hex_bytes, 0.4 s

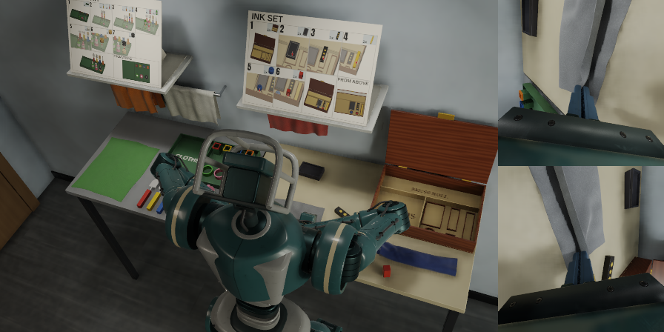R 7 1489 991, 26 75 61, 30 -67 68, 2. L -182 1490 1072, 27 74 61, -29 67 -68, 3. Base. Camera 1512, -11 75 65, 99 15 0

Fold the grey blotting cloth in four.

7FD7D980B800800800FFF7FF803829800800800F59800800800
